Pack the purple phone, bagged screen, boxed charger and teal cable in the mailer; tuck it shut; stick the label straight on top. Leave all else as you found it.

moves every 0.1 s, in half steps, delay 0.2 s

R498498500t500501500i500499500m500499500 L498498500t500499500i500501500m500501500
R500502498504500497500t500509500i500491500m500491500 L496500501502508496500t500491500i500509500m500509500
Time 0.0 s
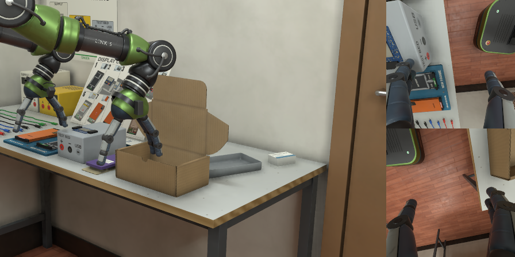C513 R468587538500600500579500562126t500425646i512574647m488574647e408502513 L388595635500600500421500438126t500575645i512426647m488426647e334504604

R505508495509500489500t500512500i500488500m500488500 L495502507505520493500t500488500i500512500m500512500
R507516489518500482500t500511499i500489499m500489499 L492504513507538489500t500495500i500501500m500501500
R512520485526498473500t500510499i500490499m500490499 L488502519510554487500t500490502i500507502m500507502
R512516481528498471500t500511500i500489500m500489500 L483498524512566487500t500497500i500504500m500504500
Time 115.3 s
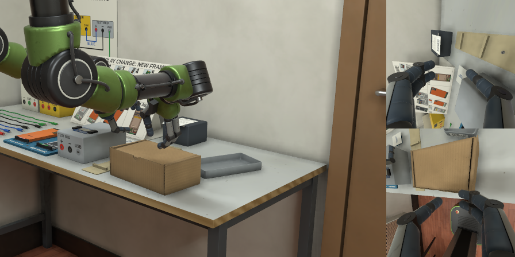C513 R482584570485588546575541447030t500476645i512523647m488523647e446533473 L455592656552550569470587460058t500538646i512463647m488463646e376528562

B548507492
B546507492
B540506493
B530504494
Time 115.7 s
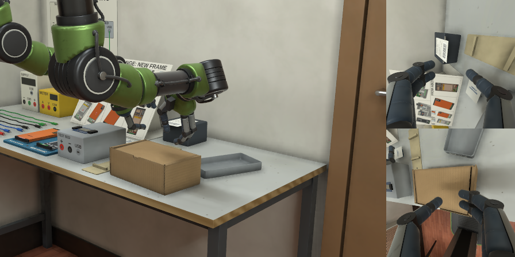C513 R496585586485588546573541445030t500476645i512523647m488523647e457533491 L470593673553551568469586460058t500538646i512463647m488463646e390527582

B516502497
hold
hold
hold
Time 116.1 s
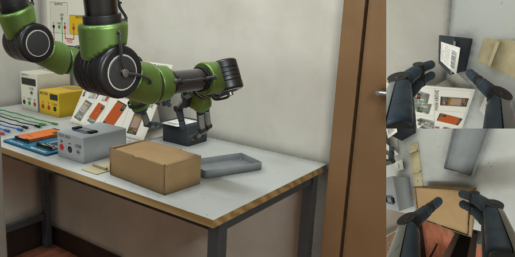C513 R502585594486588546573541444030t500476645i512523647m488523647e461533497 L478593681554551567468586460058t500538646i512463647m488463646e395528588

hold
hold
hold
hold
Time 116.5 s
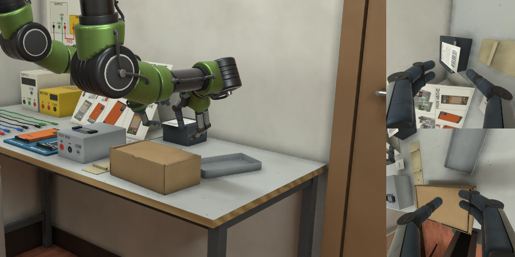C513 R501584592486588546573541445030t500476645i512523647m488523647e461533497 L477592679555550567469587461058t500538646i512463647m488463646e395528588

hold
hold
R498498498 L494518497t500492500i500508500m500508500
L494540499500500498500t500488500i500512500m500512500
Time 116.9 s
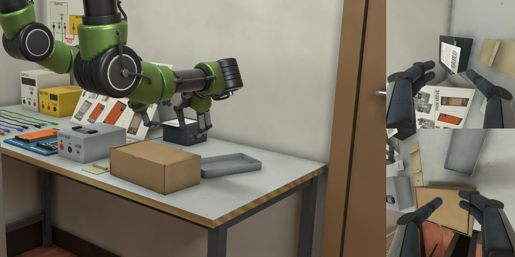C513 R502585593486588546573541445030t500476645i512523647m488523647e461533497 L478593680554550567468586461058t500538646i512463647m488463646e395528588

L502554502t500488500i500512500m500512500
L509552507502500500500t500488500i500512500m500512500
L518536516t500496499i500503499m500503499
L523520525t500486495i500511497m500510497
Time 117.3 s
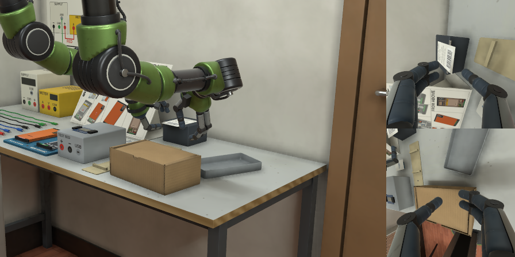C513 R502585593486588546573541445030t500476645i512523647m488523647e461533497 L477598680555550567469587461038t500528646i512473647m488473647e396527590

L525508529t500498500i500502500m500501500
L523504529t500489497i500509498m500509498
L521500527t500503502i500500501m500499501
L519498523t500495499i500504499m500504499
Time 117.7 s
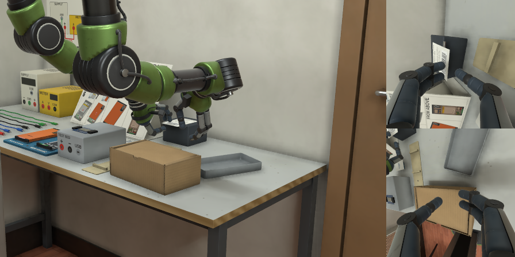C513 R502585593486588546573541445030t500476645i512523647m488523647e461533497 L481603685555550568469587462018t500517644i512482646m488482645e404522597

L512498516t500505503i500497502m500498502
Lt500504501i500498501
L500498500
Lt500502500
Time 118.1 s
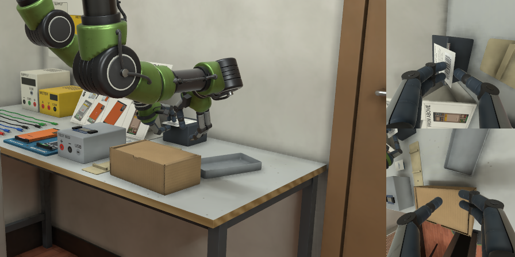C513 R502585593486588546573541445030t500476645i512523647m488523647e461533497 L484603688555550568469587462013t500515644i512484645m488484645e407519601

hold
hold
Lt500496500i500504500m500505500
hold
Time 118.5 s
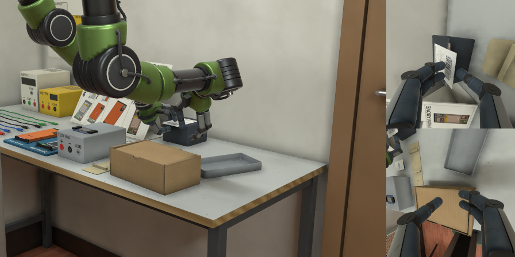C513 R502585593486588546573541445030t500476645i512523647m488523647e461533497 L485603688554550567468587461020t500519645i512482646m488482647e408519602

Lt500496500i500504500m500506499
Lt500496500i500505500m500506499
Lt500496500m500505500
Lt500496500i500505500m500504500
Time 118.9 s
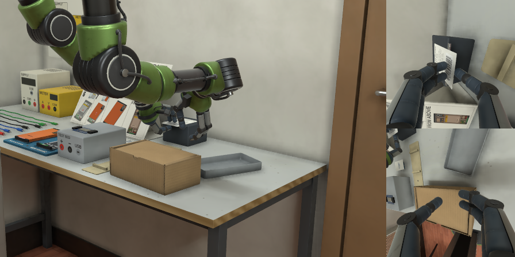C513 R502585593486588546573541445030t500476645i512523647m488523647e461533497 L485603688554550567468587461011t500515645i512486646m488488646e408519602

Lt500496500i500505500m500504500
Lt500496500i500505500m500505500
Lt500496500i500505500m500500501
Lt500495498i500503498m500504498
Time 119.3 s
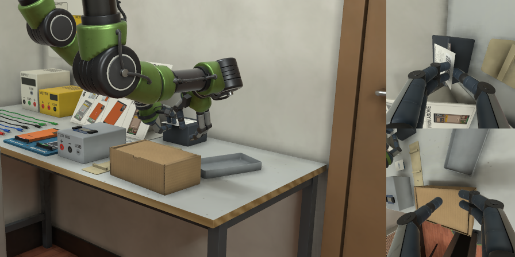C513 R502585593486588546573541445030t500476645i512523647m488523647e461533497 L485603688554550567468587461001t500510645i512492647m488492647e408519602

Lt500490495i500507496m500508496
Lt500485492i500511494m500512494
L498492500t500487493
L500480500t500487493i500512495m500513494
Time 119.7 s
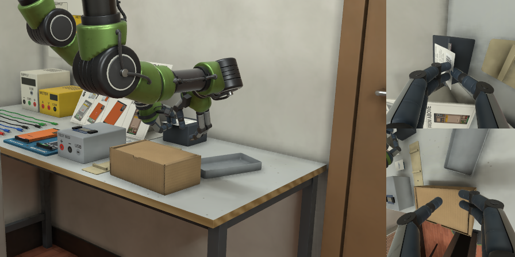C513 R502585593486588546573541445030t500476645i512523647m488523647e461533497 L485603689555550568469587462000t500508645i512493646m488493646e408519602

L502468502
L505458507
L505450507
L509444511
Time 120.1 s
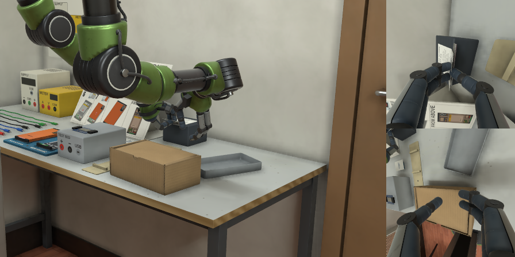C513 R502585593486588546573541445030t500476645i512523647m488523647e461533497 L485600689554550567468587461000t500507644i512494646m488494646e407519601

L509440511
L509438511
L503438504
L497440492
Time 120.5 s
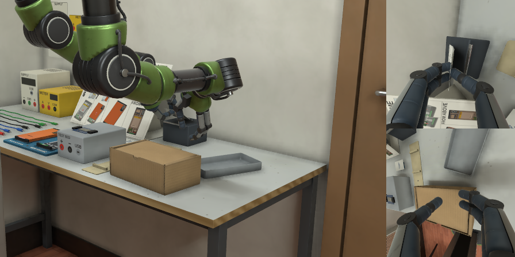C513 R502585593486588546573541445030t500476645i512523647m488523647e461533497 L487591691554550567468587461000t500506643i512494646m488494646e406520600

L490446468
L487456442
L487462414500502498500
L486464389
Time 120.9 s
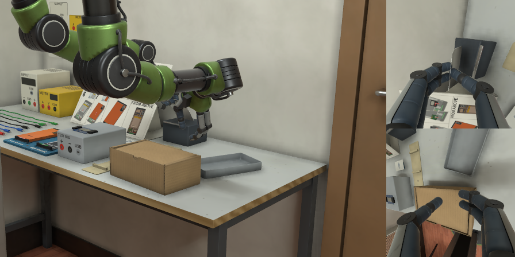C513 R502585593486588546573541445030t500476645i512523647m488523647e461533497 L486582689554550567468587461000t500506643i512494646m488494646e404522597

L484468371500504500500
L481472363t500489495
L481480359500504500500
L482488357
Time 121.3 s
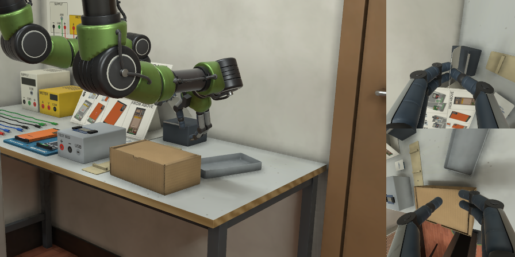C513 R502585593486588546573541445030t500476645i512523647m488523647e461533497 L484576671555550566468586461000t500506643i512494646m488494646e395528585

L480494354500504498500
L480496354
L480496354500504500500
L482496355502504500500
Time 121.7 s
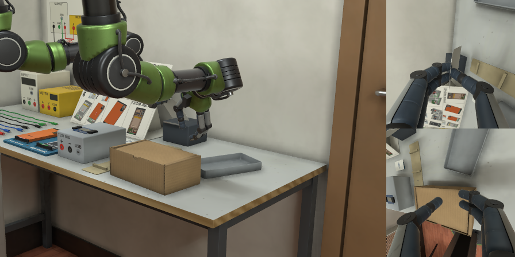C513 R502585593486588546573541445030t500476645i512523647m488523647e461533497 L481574644557550565467587462000t500506643i512494646m488494646e381533570

L482498357500504500500
L481500361500504500500
L482504367
L484510373500504498500
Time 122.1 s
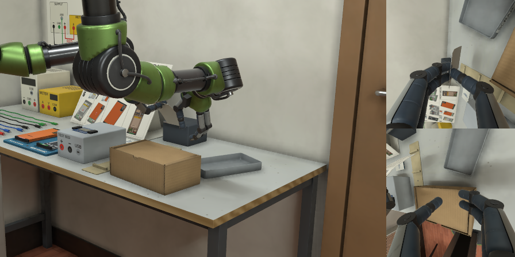C513 R502585593486588546573541445030t500476645i512523647m488523647e461533497 L479573623558550565467587463000t500506643i512494646m488494646e372533565

L484514385
L486514402500504500500
L491510428t500490496i500512494
L493506459
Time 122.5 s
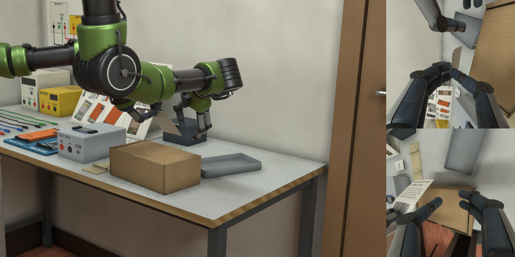C513 R502585593486588546573541445030t500476645i512523647m488523647e461533497 L476575602559549564466587464000t500506643i512494646m488494646e364533564

L496502483
hold
hold
L497514496
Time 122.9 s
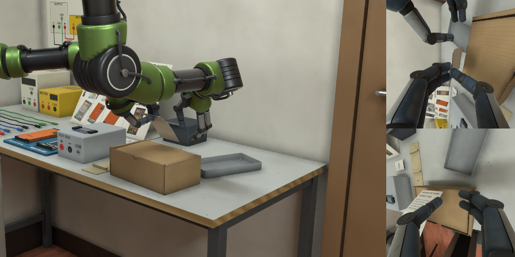C513 R502585593486588546573541445030t500476645i512523647m488523647e461533497 L476576595559550564466587464000t500507644i512494646m488495646e362532565

L495530493
L491538491
R494500501498500500500 L491538491
R478504513488500497500 L487532488
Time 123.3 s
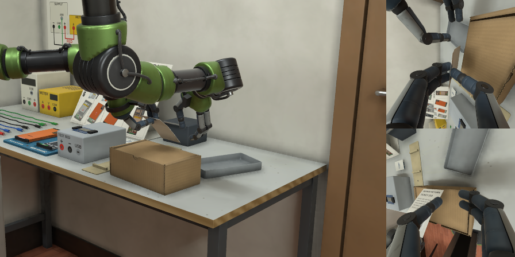C513 R502585593486588546573541445030t500476645i512523647m488523647e461533497 L475579595559550563466587464000t500507644i512494646m488495646e362532565

R458508527475502491500 L486530486
R440512541465504488500 L484530484
R430514548460504485500 L482530484
R425516551458504485500 L482532484
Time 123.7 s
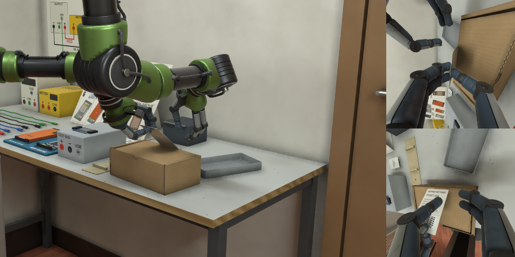C513 R498586595489592539573534441030t500476645i512523647m488523647e461533498 L474585593559550564466587464000t500507644i512494646m488495646e361532566

R425516551456504484500 L484534484
R430518548459504487500 L486536486
R437520538463504489500 L488534486
R447528518475504493500 L489532489
